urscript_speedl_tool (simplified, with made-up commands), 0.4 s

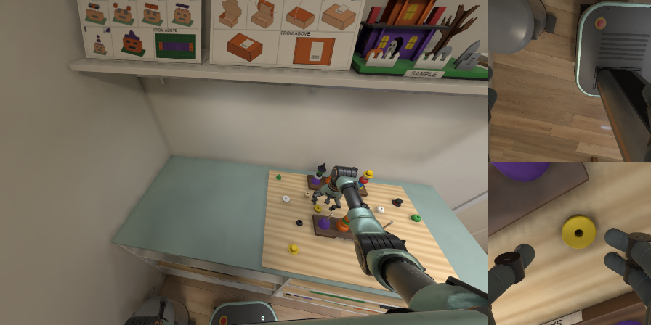R 405 744 432, -1 100 0, -82 0 57, 61, tips 0 -40 146, 12 38 147, -12 39 146. L -254 808 -22, 0 100 0, 100 0 4, 126, tips 0 75 145, 12 -74 147, -12 -74 147. Base. Camera 1614, 0 71 70, 100 0 0

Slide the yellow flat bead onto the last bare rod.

right: speedl(in_tool([0.000, 0.021, 0.023, 0.02, 0.01, -0.02]), a=5)
right: rq_move(130)
right: set_thumb([0.000, 0.000, 0.000])
right: set_index([0.000, 0.000, 0.000])
right: set_middle([0.000, 0.000, 0.000])
left: speedl(in_tool([0.000, 0.000, 0.000, 0.00, 0.00, 0.00]), a=5)
left: rq_move(0)
left: set_thumb([0.000, 0.000, 0.000])
left: set_index([0.000, 0.000, 0.000])
left: set_middle([0.000, 0.000, 0.000])
set_base([0.000, 0.000, 0.000])
